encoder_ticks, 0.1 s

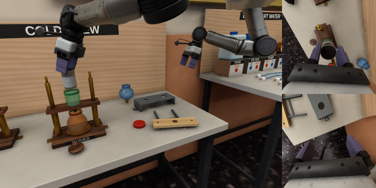R joints -27 -6 -21 133 -5 -91 155, 253 -77 215, 26 22 -94, 62 -79 -1, 94. L joints 37 54 -42 84 47 -70 -139, 581 476 282, 36 14 -92, 35 -94 0, 44. Torso joints 507. Camera 68 888 386, 43 -84 -34, -90 -44 -3
1741,1982,1813,3566,1986,1011,3811,94,2464,2660,1574,3002,2580,1246,467,44,507

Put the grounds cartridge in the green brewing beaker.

1741,1982,1813,3566,1986,1011,3811,94,2462,2658,1573,2999,2579,1250,467,35,507
